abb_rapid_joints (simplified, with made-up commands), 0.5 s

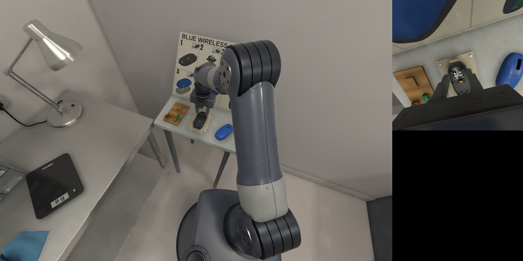R joints -26 51 73 0 56 37, 533 230 893, 0 0 -100, -20 -98 0, 43. Torso joints 521. Base. Camera 10 167 1533, 53 10 -84, 18 -98 0
MoveAbsJ [-25.9,50.8,73.1,-0.2,56.2,37.3], v10, fine, tool0;
g_MoveTo 42.8;
Set_torso [520.9];
Set_base [0.0,0.0,0.0];

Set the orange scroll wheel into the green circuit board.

MoveAbsJ [-34.2,52.4,66.9,-0.3,60.9,44.4], v200, fine, tool0;
g_MoveTo 19.8;
